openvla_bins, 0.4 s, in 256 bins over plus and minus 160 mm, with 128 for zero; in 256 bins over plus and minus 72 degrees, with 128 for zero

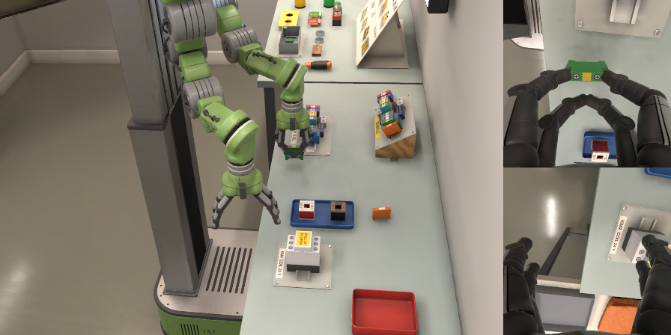R -14 119 1469, 7 78 62, 100 -7 -1, 126, tips 18 -74 147, 18 74 147, -18 74 147, -18 -74 147. L 125 -51 1798, 7 79 61, 99 -1 -10, 31, tips 18 23 146, 18 -24 146, -18 -5 146, -18 4 145. Base. Camera 1142, -7 -79 -62

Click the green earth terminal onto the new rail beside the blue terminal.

128 128 128 128 128 128 255 128 128 128 128 128 128 128 128 128 128 128 128 157 87 150 128 132 130 33 128 128 128 128 128 128 128 128 128 128 128 128 128 128 128
